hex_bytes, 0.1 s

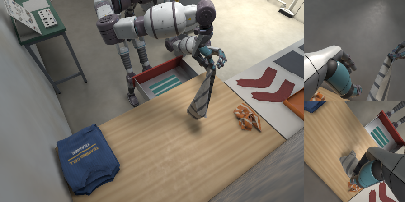R 286 656 642, 61 59 -54, -45 81 37, 0, tips 22 53 153, 25 69 156, 7 59 153. L 376 836 836, -27 20 -94, -76 56 33, 49, tips 22 -23 153, 30 -93 155, 5 -93 154. Base. Camera 1971, 0 83 56, 100 0 0

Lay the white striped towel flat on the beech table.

800800800800800800FF08008008008008008008008008007F97FC84A7C88157BFAD7800800800800800800800800800800800800
